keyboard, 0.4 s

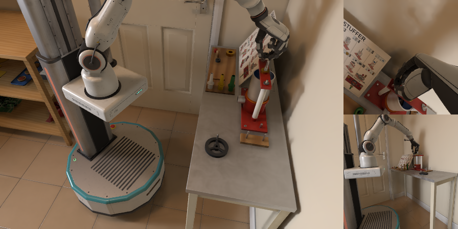R 417 585 942, 1 100 2, 100 -1 -9, 19, tips 21 44 176, 34 88 178, 9 83 177, -15 61 79, -31 59 72. Base. Camera 1594, -1 71 70, 100 1 0

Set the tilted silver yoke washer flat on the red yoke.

> a1 f5 x15
